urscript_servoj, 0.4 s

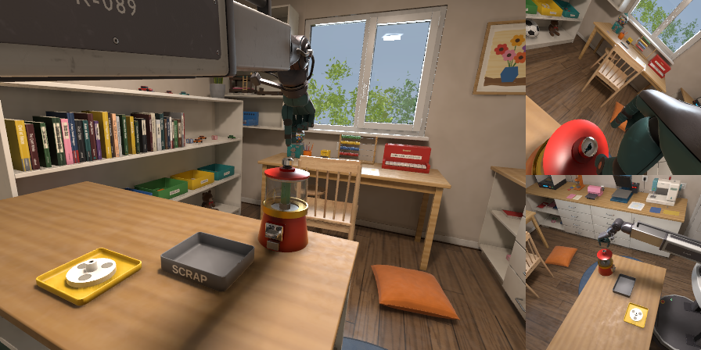R joints 9 97 184 4 -60 -7, 813 -91 302, 0 -1 -100, 100 -5 0, 25, tips 15 17 122, 15 77 123, 6 37 87, -9 31 78, -18 32 71. Torso joints 701. Base. Camera 82 -237 380, 93 28 -24, 30 -95 4
servoj([0.1522, 1.6936, 0.184, 0.0663, -1.0471, -0.1163])
rq_move(188)
set_thumb([0.015, 0.017, 0.122])
set_index([0.015, 0.077, 0.123])
set_middle([0.006, 0.037, 0.087])
set_ring([-0.009, 0.031, 0.078])
set_little([-0.018, 0.032, 0.071])
set_torso([0.701])
set_base([0.000, 0.000, 0.0000])

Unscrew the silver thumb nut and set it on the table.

servoj([0.1328, 1.6765, 0.177, -0.0109, -1.0188, 0.0242])
rq_move(186)
set_thumb([0.015, 0.018, 0.122])
set_index([0.015, 0.078, 0.123])
set_middle([0.007, 0.036, 0.087])
set_base([0.000, 0.000, 0.0001])
